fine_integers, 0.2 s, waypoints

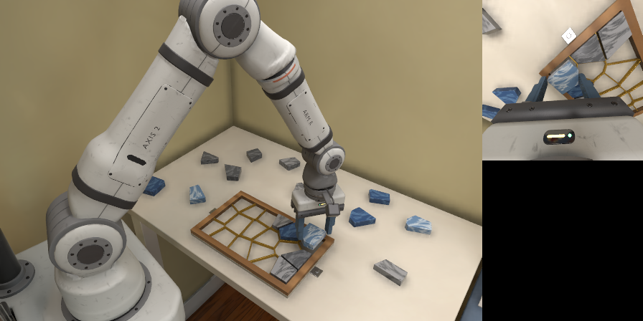R 520 -116 55, 0 0 -100, -89 45 0, 63. Camera -22 -525 729, 51 64 -57, 77 -64 -3
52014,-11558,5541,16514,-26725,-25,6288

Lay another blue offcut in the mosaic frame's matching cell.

51927,-11644,4823,16489,-26734,-31,5328
